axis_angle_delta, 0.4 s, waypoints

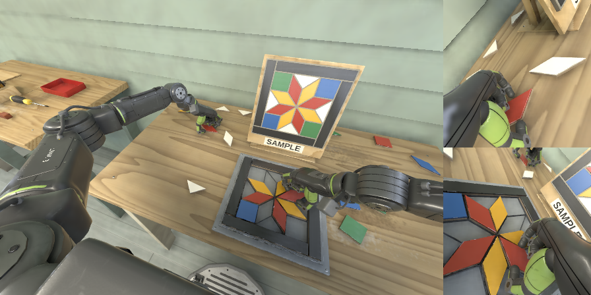R 383 -93 13, -8 9 -99, 71 71 1, 19, tips 16 23 107, 17 69 108, 7 45 62, -10 43 56, -22 42 51. L 596 255 -4, -8 -9 -99, -79 61 0, 26, tips 16 -18 106, 16 -76 107, 6 -44 74, -10 -40 66, -21 -39 60. Base. Camera 97 27 475, 64 23 -73, 33 -94 0

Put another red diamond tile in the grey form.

right position: 0.0 0.1 -0.1; rotation: -0.06 0.23 -0.97 1.6; gripper: 0.3; thumb: 0.1 0.6 -0.3; index: 0.0 -0.6 -0.2; middle: 0.0 0.0 0.0; ring: -0.1 0.0 0.1; little: 0.0 0.0 0.0
left position: 0.0 0.1 -0.3; gripper: 2.7; thumb: -0.1 0.1 0.1; index: -0.1 0.0 0.0; middle: 0.0 0.0 0.0; ring: 0.0 0.0 -0.1; little: 0.0 0.0 0.0
base: 0.0 0.0 0.0
